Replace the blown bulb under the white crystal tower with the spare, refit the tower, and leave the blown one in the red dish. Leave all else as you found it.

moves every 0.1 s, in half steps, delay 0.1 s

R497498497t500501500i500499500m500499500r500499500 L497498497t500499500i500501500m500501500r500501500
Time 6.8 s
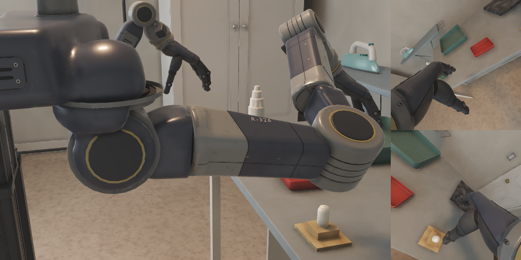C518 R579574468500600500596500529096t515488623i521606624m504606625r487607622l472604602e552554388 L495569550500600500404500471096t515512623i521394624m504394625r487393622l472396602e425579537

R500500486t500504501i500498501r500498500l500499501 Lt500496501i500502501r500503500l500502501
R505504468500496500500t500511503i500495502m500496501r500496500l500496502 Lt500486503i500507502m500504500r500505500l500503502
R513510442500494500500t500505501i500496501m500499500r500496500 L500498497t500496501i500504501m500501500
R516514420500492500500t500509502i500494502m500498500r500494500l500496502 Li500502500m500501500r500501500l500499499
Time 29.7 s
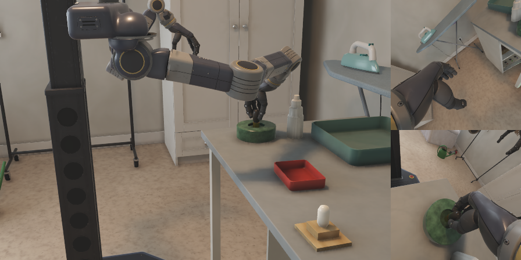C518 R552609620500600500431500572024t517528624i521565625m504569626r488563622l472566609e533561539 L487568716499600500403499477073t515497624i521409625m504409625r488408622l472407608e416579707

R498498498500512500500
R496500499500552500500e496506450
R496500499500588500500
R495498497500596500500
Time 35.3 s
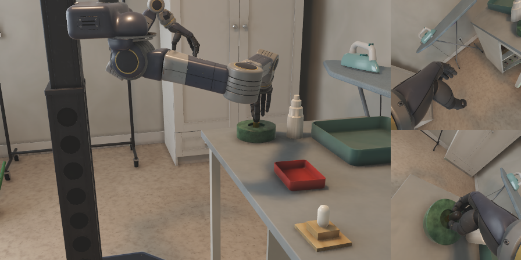C518 R552609621500600499508501600026t515526624i521567625m504568625r488565622l473567609e531558520 L486568716500600500403499477073t515497624i521409625m504409625r488408622l472407608e416579707

R498498498500576500500m500501500
R498500500500576500500
R500500500500578500500
R500498500500590500500e513498561
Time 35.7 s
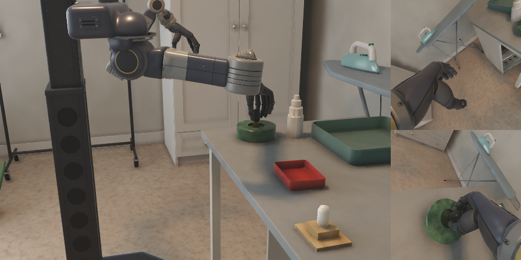C518 R552609621500600499561501579028t515525625i521568625m504568625r488569622l473570609e531554521 L486568716499600500403499477073t515497624i521409625m504409625r488408622l472407608e416579707

R500498500500602500500
R502498500500608498500e510502604
R502498500500610498500
R500498498500610500500e493512612
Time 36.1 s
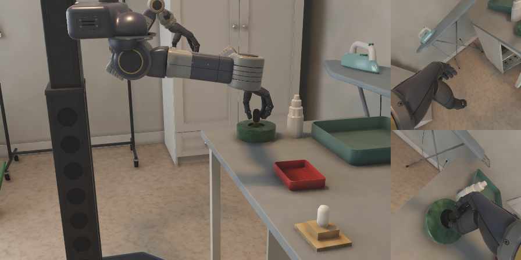C518 R552609621500600500598500518028t515525625i521568625m504569625r488569622l473570609e534554538 L486568716499600500403499477073t515497624i521409625m504409625r488408622l472407608e416579707

R497500496498610500500t500503500i500498500m500498500r500497500l500498500
R499500496498610500500t500505499m500499500e482486604
R497502496498608502500t500503500i500499500m500499500r500498500e480456592
R499496496498580500500t500505500i500495500m500495500r500495500l500495500e482454568
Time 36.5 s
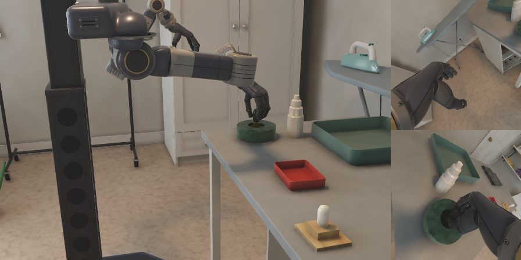C518 R553609621500600500580500439024t515527624i521566625m504567625r488567622l473569609e531555560 L486568716499600500403499477073t515497624i521409625m504409625r488408622l472407608e416579708

R497496496500542500500t500499500e489468536
R497498496500510500500e496474515
R498498498500488500500t501505499i499498499m501500500r500496500l500496500e502474498
R496498501500452502500t502514496i499496498m500500499e510472470
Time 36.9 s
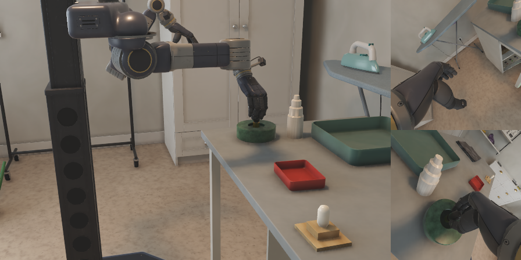C518 R553609621501600500551499414021t515528624i522564626m504564625r488562622l473564609e529547569 L486568716499600500403499477073t515497624i521409625m504409625r488408622l472407608e416579707

R496498501500414502500t502519495i499492497m500497498
R498498498500396500500t501516495i500490497m500495498e521474424
R497498496500392500500t501514496i500489497
R497498496500392500500
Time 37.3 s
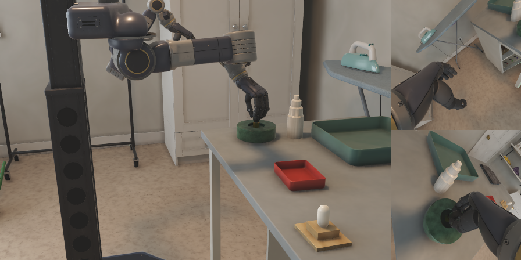C518 R552609622500600500589500454018t515532624i521565625m504565625r488560622l473561609e532541558 L486568716500600500403499477073t515497624i521409625m504409625r488408622l472407608e416579708

R498498498502392500500e506490396
R498498498502392502500e498490397
R498498498500394502500
R498498498502406500500e489498427
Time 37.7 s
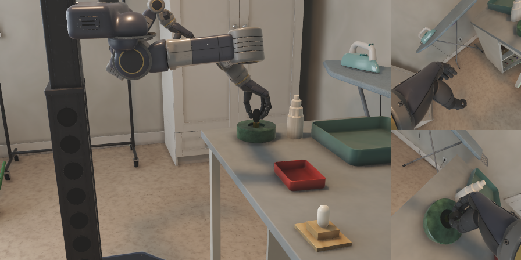C518 R552609621500600499594500534017t515532624i522564625m504564625r488560622l473561609e534538536 L486568716500600500403499477073t515497624i521409625m504409625r488408622l472407608e416579707

R498498498502422502500
R498498498502432502500
R498500498502434500500
R498498498502434500500e497532482
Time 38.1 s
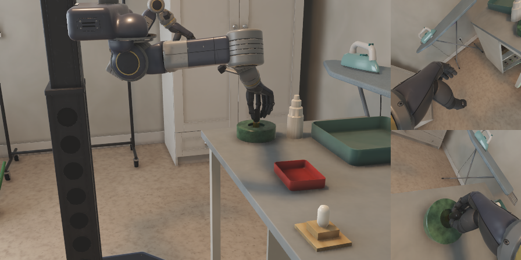C518 R552609621500600499556501583017t515531624i522564625m504564625r488560622l473561609e532538523 L487568716500600500403499477073t515497624i521409625m504409625r488408622l472407608e417579708

R498498498500434500500
R498498500500430500500e501578506
R498498500502424500500e497608521
R498498498502418500500
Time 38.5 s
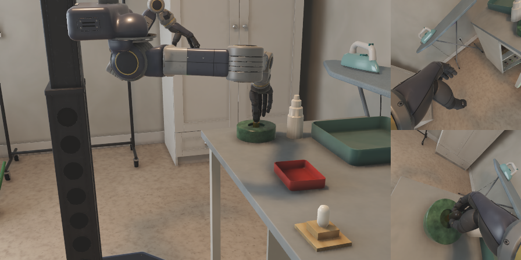C518 R552609621500600499509501600017t515531624i522563625m504564625r488560622l473561609e532549520 L486568716500600500403499477073t515497624i521409625m504409625r488408622l472407608e416579708

R498498498500408500500
R498498498498398500500i499493498m500497499
R496498499500424500500t500507498i500497499m500499499
R496498499500464500500t500499500i500501500m500501500
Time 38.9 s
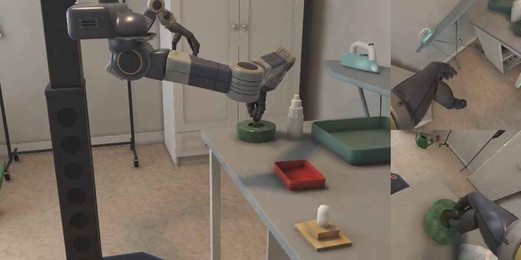C518 R552609620500600500444500583017t515531624i522563625m504563625r488559622l473561609e533560534 L486568716499600500403499477073t515497624i521409625m504409625r488408622l472407608e416579707

Rt500498500i500502500m500502500r500502500l500502500
Rt500498500i500503500m500504500r500504500l500504500
Rt500498500i500504500r500505500l500505500
R498500498i500502500l500503500
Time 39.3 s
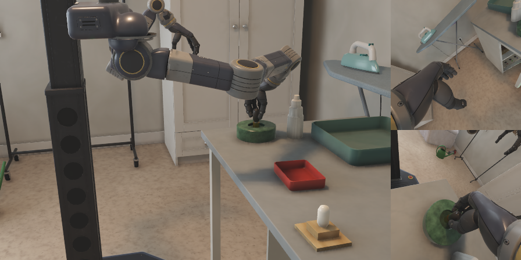C518 R552608620500600501432499573023t515527625i522565625m504565625r488561622l472563609e533560539 L486568716500600500403499477073t515497624i521409625m504409625r488408622l472407608e416579707

Ri500501500
R498500498500532500500t500499499
R500500498500576498500e493506428
R497500496500596500500
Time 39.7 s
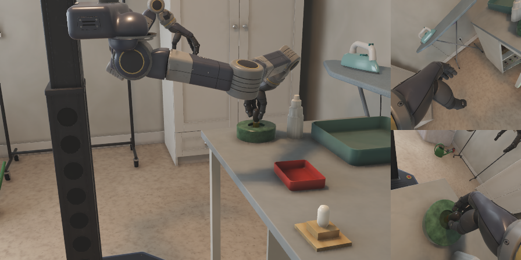C518 R552609621500600500434500575026t516526625i522567625m504568625r488565622l472566609e533561536 L486568716499600500403499477073t515497624i521409625m504409625r488408622l472407608e416579707

R497498496500592500500r500504500l500504500e489484431
R498498500502586500500i500501500l500505500
R498498500502580500500t500500501m500501501
R496498501502574500500
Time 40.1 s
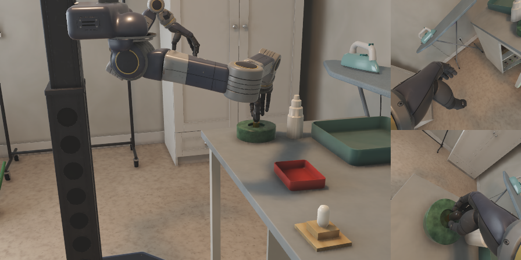C518 R552609621500600499503501600027t515525624i522567625m504568625r488567622l472569609e531558521 L486568716500600500403499477073t515497624i521409625m504409625r488408622l472407608e416579708

R498498500500574500500
R498500498500576500500i499500500
R500500498500578500500
R500498500500584500500
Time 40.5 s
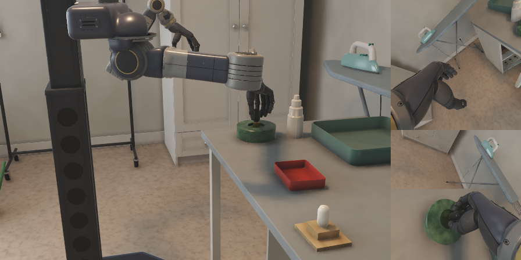C518 R552609621500600499556501583028t515525625i521568625m504569626r488569622l472571609e532551521 L486568716499600500403499477073t515497624i521409625m504409625r488408622l472407608e416579708

R500498500500596500500
R502498502500606498500e511508597
R502498500500610498500
R500500498500612500500e497510612
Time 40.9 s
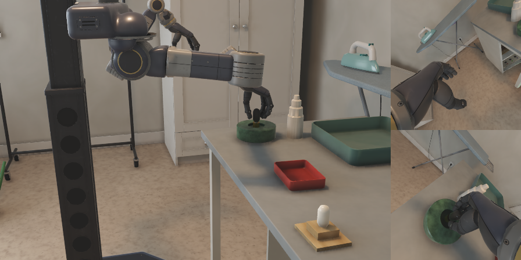C518 R552609621500600500596500526028t515525625i521568625m504569626r488569622l472571609e534552535 L486568716499600500403499477073t515497624i521409625m504409625r488408622l472407608e416579707

R499500496498612500500
R499498496498610500500t500503499m500499499r500498500l500497500e482502606
R497502496498608502500t500508498i500497499m500497499e479470598
R497500496498592500500t500505500i500496500m500495500r500495500l500495500e478454582
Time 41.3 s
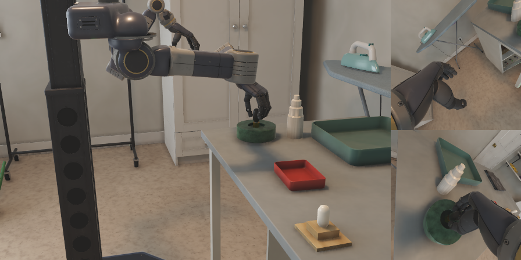C518 R553609622500600500589500455028t515525625i521568625m504569626r488569622l472571609e532554558 L486568716499600500403499477073t515497624i521409625m504409625r488408622l472407608e416579708

R497496496500558500500r500495500l500495500e486464551
R497496496500524500500t500496501i500502501m500496501e493472519
R497498496500496500500t500503499i500499499m501500499r500497500e498478502
R498498498500466500500t501511497i500496499m501499499e505470483
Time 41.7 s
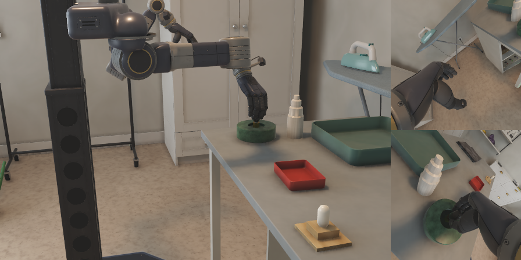C518 R553609621501600500551499414021t515529625i521566625m504564626r488563622l472565609e529546569 L486568716500600500403499477073t515497624i521409625m504409625r488408622l472407608e416579708

R498500500500428502500t501515496i500493498m500497498
R498498498500402502500t501509498i500495499m500497499e520468430
R497498496500394500500t501510497i500494498m500495498r500499500l500498500
R497498496500392500500t501511496i500493498
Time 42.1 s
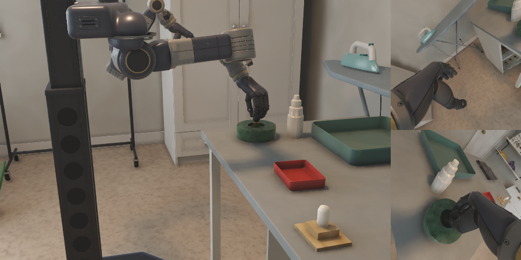C518 R552609622500600500585500447018t515532624i521565625m504565625r488561622l472564609e532539560 L486568716500600500403499477073t515497624i521409625m504409625r488408622l472407608e416579707

R498498498500392500500t501513496i500492498m500495498
R498498498502392502500t501514495e502490394
R498498498502392502500t501514496
R498498498502400500500i499493498e491498412
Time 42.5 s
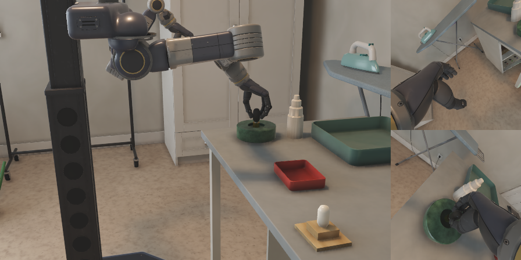C518 R552609621500600499596500527017t515532623i521564625m503564625r488560622l472562609e534536538 L486568716500600500403499477073t515497624i521409625m504409625r488408622l472407608e416579707

R498498498502416500500
R498498500500428502500
R498498500500434502500
R498498498502436500500
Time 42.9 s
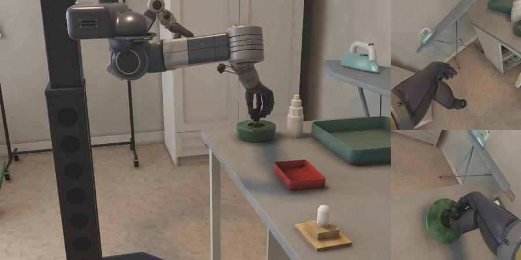C518 R552609621500600499559501580017t515532624i521564625m503564625r488560622l472562609e532536524 L486568716499600500403499477073t515497624i521409625m504409625r488408622l472407608e416579707

R498498498502436500500
R498498500502434500500
R498496500502428500500e500590512
R498496500500422500500e499600535
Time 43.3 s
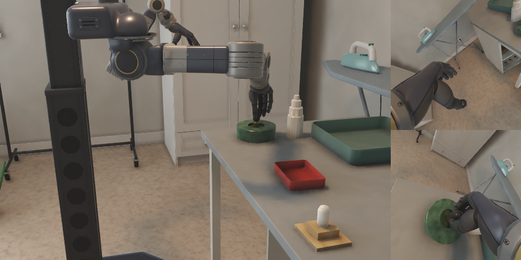C518 R552609621500600499515500599017t515531624i521564625m503564625r488560622l472562609e532546520 L487568716500600500403499477073t515497624i521409625m504409625r488408622l472407608e416579707

R498498500500414500500
R498498500498402500500
R496498501498406500500t500510497i500495499m501498499
R496498501500444502500t500502500i500499500m500499500
